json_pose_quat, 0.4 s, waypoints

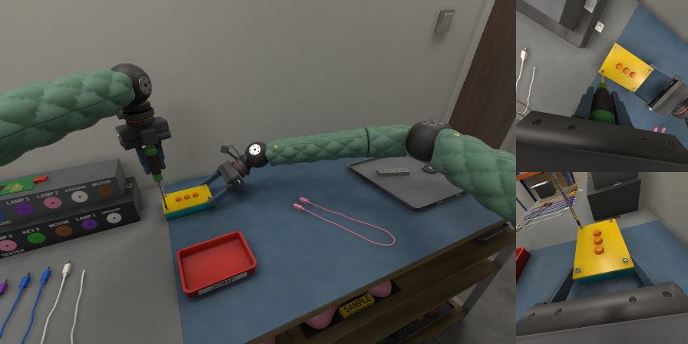R 912 24 32, 13 87 -47, 99 -15 0, 100. L 888 161 187, 0 0 -100, 14 -99 0, 29. Base. Camera 267 210 487, 74 -44 -51, -53 -85 -4
{"right": {"position": [0.912, 0.024, 0.032], "rotation": [0.336, -0.652, -0.556, -0.391], "gripper": 0.100}, "left": {"position": [0.888, 0.161, 0.187], "rotation": [0.000, 0.997, 0.072, -0.001], "gripper": 0.029}, "base": [0.000, 0.000, 0.000]}

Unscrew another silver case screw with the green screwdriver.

{"right": {"rotation": [0.333, -0.654, -0.556, -0.391], "gripper": 0.088}, "left": {"position": [0.890, 0.165, 0.186], "rotation": [0.001, 0.922, -0.387, -0.001], "gripper": 0.010}, "base": [0.000, 0.000, -0.001]}
